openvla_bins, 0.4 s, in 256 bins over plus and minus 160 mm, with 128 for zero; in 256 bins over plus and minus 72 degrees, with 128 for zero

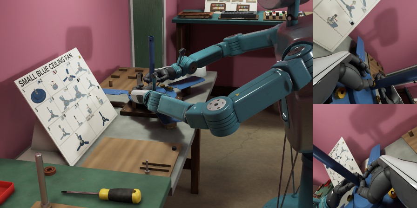R -14 -87 1661, -24 46 -86, -95 7 31, 2, tips 17 34 107, 19 57 108, 7 45 62. L -40 -68 1622, 25 -38 89, 90 -25 -36, 16, tips 15 -31 125, 24 -63 125, 7 -62 125. Base. Camera 616, -2 -93 -36

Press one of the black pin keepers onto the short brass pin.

126 131 121 128 128 128 0 128 128 128 128 128 128 128 128 128 129 127 132 128 128 128 46 128 128 128 128 128 128 128 128 128 128 128 128
